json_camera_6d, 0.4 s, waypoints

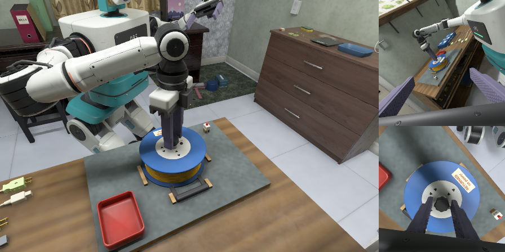R -45 35 574, -4 78 62, 42 -55 72, 42. L 52 -473 936, -28 77 -57, -85 7 52, 128. Base. Camera 1282, 4 -78 -62
{"right": {"position": [-0.045, 0.035, 0.574], "rotation": [-0.907, -0.289, 0.306, 0.419, -0.553, 0.720], "gripper": 0.042}, "left": {"position": [0.052, -0.473, 0.936], "rotation": [-0.445, -0.633, -0.633, -0.849, 0.075, 0.523], "gripper": 0.128}, "base": [0.000, 0.000, 0.000]}

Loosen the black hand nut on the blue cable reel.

{"right": {"position": [-0.045, 0.035, 0.574], "rotation": [-0.224, -0.618, 0.754, 0.974, -0.106, 0.202], "gripper": 0.042}, "left": {"position": [0.052, -0.473, 0.936], "rotation": [-0.445, -0.633, -0.633, -0.849, 0.075, 0.523], "gripper": 0.128}, "base": [0.000, 0.000, 0.000]}
